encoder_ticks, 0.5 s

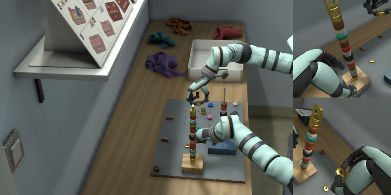R joints 112 39 -54 87 103 -98 93, 600 51 232, -10 24 -97, 96 27 -4, 8, tips 15 24 90, 15 52 92, 5 37 53. L joints 85 90 -49 116 112 -61 68, 560 203 172, -8 -45 -89, -99 15 1, 27, tips 13 -12 104, 13 -67 106, 5 -36 62. Torso joints 99. Base. Camera 516 1463 1176, 17 -83 -54, -98 -17 -5
3327,2486,1430,3040,3225,929,3101,8,15,24,90,15,52,92,5,37,53,3010,3075,1485,3368,3318,1349,2822,27,13,-12,104,13,-67,106,5,-36,62,99,0,0,2048

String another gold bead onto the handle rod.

3428,2619,1436,3222,3389,848,3266,0,15,27,89,16,47,89,5,37,54,3011,3075,1485,3368,3317,1348,2823,28,12,-12,104,13,-67,105,5,-36,62,99,0,0,2048
